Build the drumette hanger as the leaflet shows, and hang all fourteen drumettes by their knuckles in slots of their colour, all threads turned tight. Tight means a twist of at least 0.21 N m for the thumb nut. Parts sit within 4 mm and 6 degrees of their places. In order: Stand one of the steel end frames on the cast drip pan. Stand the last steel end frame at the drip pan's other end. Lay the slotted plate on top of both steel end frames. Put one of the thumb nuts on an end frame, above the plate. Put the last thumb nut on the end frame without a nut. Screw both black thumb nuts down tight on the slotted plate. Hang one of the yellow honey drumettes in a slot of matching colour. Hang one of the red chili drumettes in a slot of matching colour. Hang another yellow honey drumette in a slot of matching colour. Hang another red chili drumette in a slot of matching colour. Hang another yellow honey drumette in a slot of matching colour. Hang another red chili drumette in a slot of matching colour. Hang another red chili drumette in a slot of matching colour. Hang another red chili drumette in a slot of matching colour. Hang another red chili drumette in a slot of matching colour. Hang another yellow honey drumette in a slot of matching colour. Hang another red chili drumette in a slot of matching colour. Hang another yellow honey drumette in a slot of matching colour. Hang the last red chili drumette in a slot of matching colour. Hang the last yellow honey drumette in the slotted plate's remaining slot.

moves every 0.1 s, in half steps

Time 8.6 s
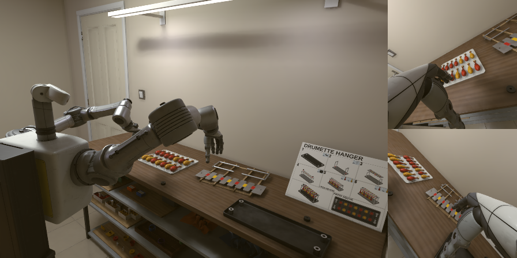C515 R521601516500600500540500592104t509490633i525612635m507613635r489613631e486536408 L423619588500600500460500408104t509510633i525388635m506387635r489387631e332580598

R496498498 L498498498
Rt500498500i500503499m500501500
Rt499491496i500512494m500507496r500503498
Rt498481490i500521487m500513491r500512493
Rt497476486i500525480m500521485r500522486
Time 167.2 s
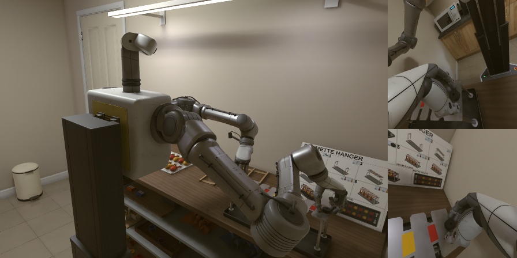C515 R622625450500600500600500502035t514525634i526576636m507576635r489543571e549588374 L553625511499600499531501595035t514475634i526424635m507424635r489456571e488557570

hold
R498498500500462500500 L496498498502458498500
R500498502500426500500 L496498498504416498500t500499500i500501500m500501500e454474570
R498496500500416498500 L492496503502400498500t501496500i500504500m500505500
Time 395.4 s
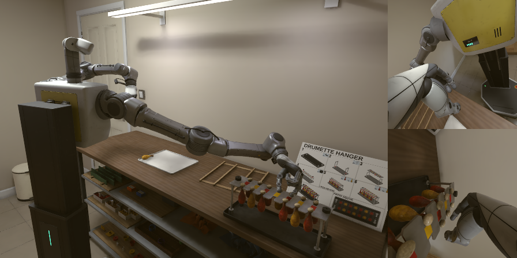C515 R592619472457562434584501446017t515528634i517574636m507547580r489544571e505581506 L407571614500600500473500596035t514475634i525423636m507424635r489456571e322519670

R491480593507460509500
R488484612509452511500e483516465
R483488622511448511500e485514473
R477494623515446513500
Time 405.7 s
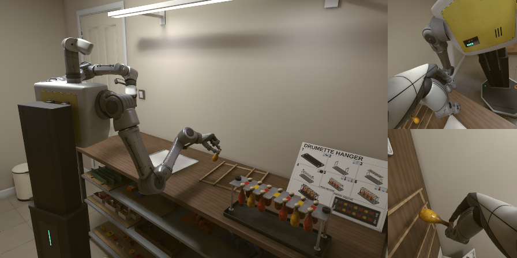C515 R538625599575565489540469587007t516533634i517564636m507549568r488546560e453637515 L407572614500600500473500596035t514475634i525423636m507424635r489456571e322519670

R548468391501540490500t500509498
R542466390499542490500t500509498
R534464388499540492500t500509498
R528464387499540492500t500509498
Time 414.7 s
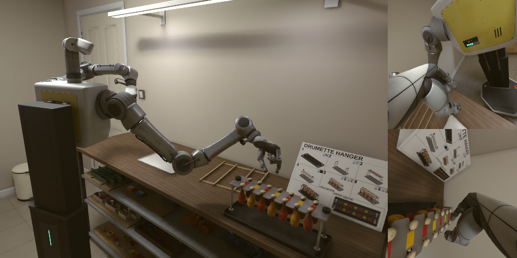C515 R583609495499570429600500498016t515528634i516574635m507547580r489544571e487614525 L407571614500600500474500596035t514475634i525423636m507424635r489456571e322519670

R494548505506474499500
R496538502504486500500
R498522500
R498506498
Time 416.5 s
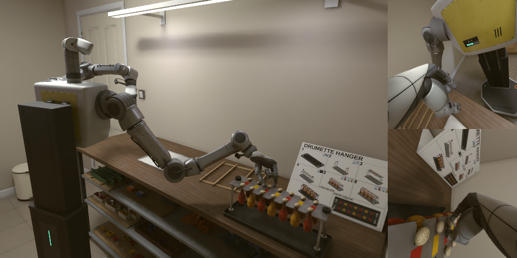C515 R583625495505572431600500507012t515532634i516572635m506547580r489544571e478623522 L407571614500600500473500596035t514475634i525423636m507424635r489456571e322519670

Rt501504500
Rt500503500i500497500
Rt500503500i500497500
Rt500503500i500497500
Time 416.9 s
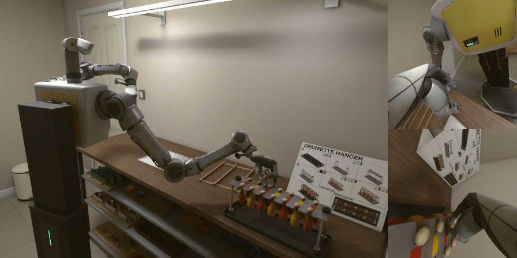C515 R583625495505572431600500507007t516535634i517569635m506547580r489544571e478623522 L407571614500600500473500596035t514475634i525423636m507424635r489456571e322519670

Rt500499500i500496500
hold
Rt500503499i500498499
Rt500505499i500497499m500500497r500500497
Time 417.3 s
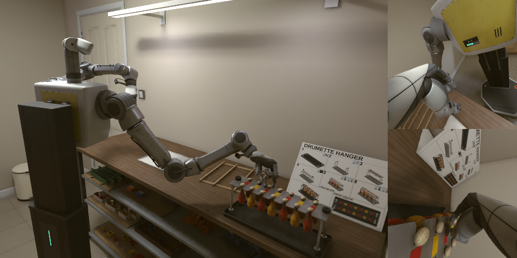C515 R583625495505572431600500507007t516534634i517567635m506547580r489544571e478623522 L407572614500600500473500596035t514475634i525423636m507424635r489456571e322519670

hold
Rm500500496r500500497
Rm500500497r500500497
Rm500500497r500501497
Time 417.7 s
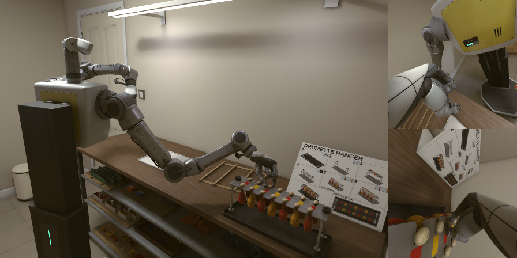C515 R583625495505572431600500507006t516536634i516567635m507547576r489544567e478623522 L407571614500600500473500596035t514475634i525423636m507424635r489456571e322519670

Ri501497499
hold
hold
hold
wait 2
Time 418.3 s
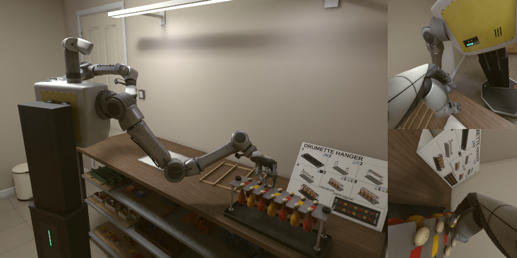C515 R583625495505572431600500507006t516536634i517567635m507547575r489545566e478623522 L407571614500600500473500596035t514475634i525423636m507424635r489456571e322519670

R498498500
hold
R500498502t500504499i500496499m500500499r500500499
hold
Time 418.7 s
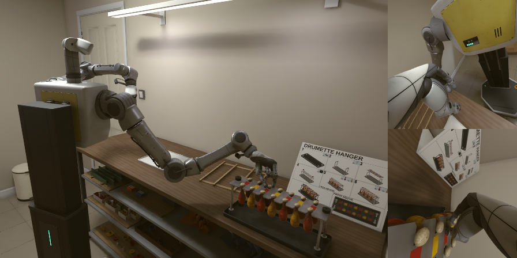C515 R583625495505572431600500507006t516535634i517567635m507547574r489545565e478622522 L407571614500600500473500596035t514475634i525423636m507424635r489456571e322519670

R500498502t500505499
Rt500505499m500500499
Rt500505499
Rt500504499i500497499
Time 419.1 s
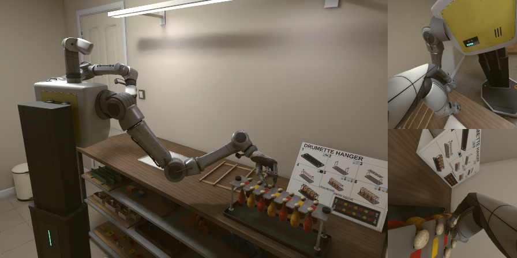C515 R584625495505572431600500507005t516536634i517567635m507547573r489545565e479622522 L407571614500600500473500596035t514475634i525423636m507424635r489456571e322519670

Rt500501500i500499500
Rt500499500i500501500m500500501
hold
Rt500499500i500501500
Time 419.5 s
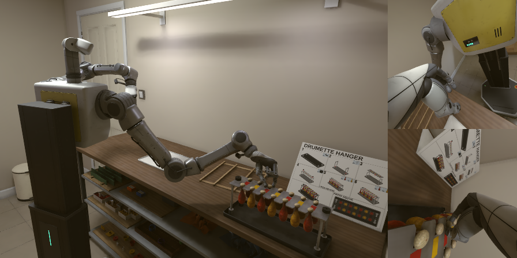C515 R584625495505572431600500507007t516534634i517568635m507547574r489545565e479622522 L407571614500600500473500596035t514475634i525423636m507424635r489456571e322519670

Rt500499500i500501500
Rt500497500i500503500
Rt499495500i500504500
Ri500503500
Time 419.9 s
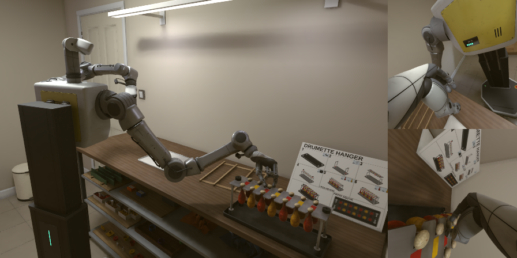C515 R584625495505572431600500507010t516532634i517570635m507547574r489545565e478622522 L407571614500600500473500596035t514475634i525423636m507424635r489456571e322519670

Rm500500502r500499503
Rr500499505
Ri499501500m500500502r500499505
Rm500500502
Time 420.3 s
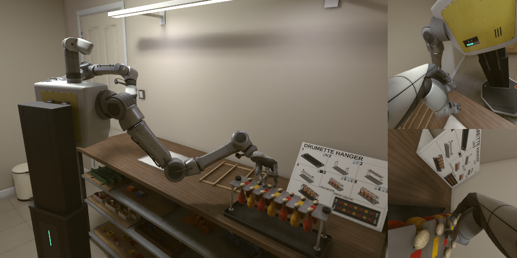C515 R584625495505572431600500507015t515529634i517572635m507547576r489543569e478622522 L407571614500600500473500596035t514475634i525423636m507424635r489456571e322519670

Rm500500502r500500502
Rm500500502
R498492498m500500502
R496474498m500500502
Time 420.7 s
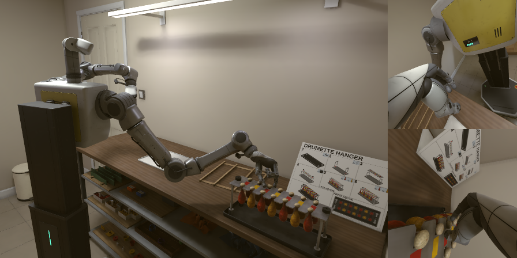C515 R584625495505572431600500507015t515529634i516573635m507547578r489543571e479622522 L407572614500600500473500596035t514475634i525423636m507424635r489456571e322519670

R494452501m500500502
R484426501
R472406503
R460396504
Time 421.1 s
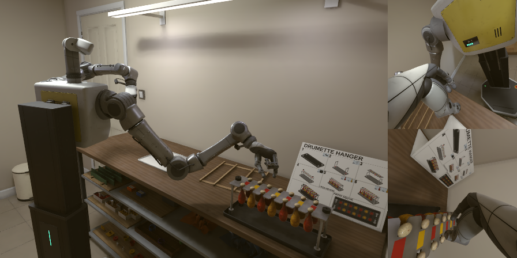C515 R581612496505572431600500507015t515529634i516573635m507547580r489543571e482619523 L407572614500600500473500596035t514475634i525423636m507424635r489456571e322519670

R452396506
R452400506
R454410504
R462426503
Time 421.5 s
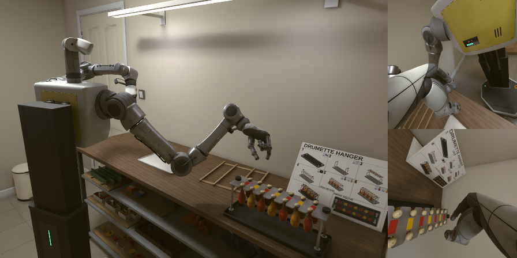C515 R573594497506572431600499508015t515529634i516573635m507547580r489543571e486615524 L407571614500600500473500596035t514475634i525423636m507424635r489456571e322519670

R474446502
R484470501
hold
R496496498
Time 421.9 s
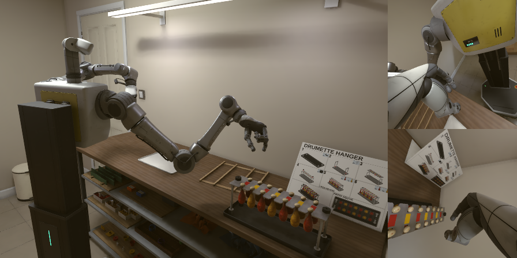C515 R569585498505572431600500507015t515529634i516573635m507547580r489543571e489613525 L407572614500600500473500596035t514475634i525423636m507424635r489456571e322519670

hold
hold
hold
hold
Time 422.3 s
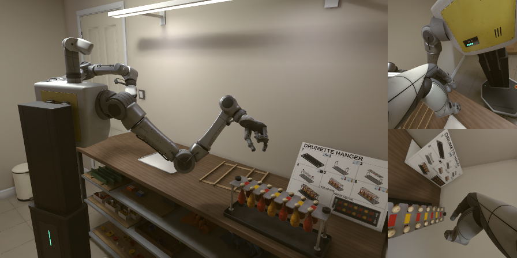C515 R569585498505572431600500507015t515529634i516573635m507547580r489543571e489612525 L407571614500600500473500596035t514475634i525423636m507424635r489456571e322519670

hold
hold
hold
hold
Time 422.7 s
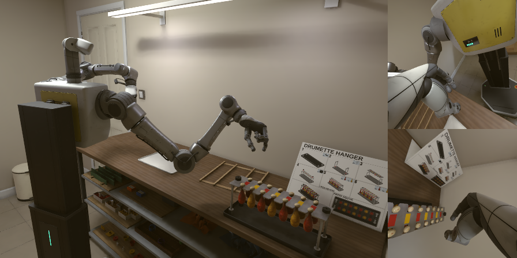C515 R569585498505572431600500507015t515529634i516573635m507547580r489543571e489612525 L407571614500600500473500596035t514475634i525423636m507424635r489456571e322519670

done
